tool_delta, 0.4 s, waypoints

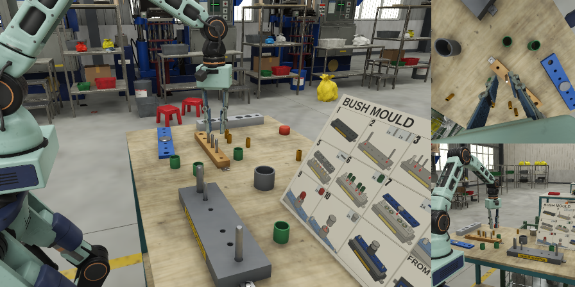R -3 305 887, 1 100 0, -98 1 20, 30. Base. Camera 431, 0 38 93, 100 1 0

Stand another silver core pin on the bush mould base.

R474503512499499500500 B500500500
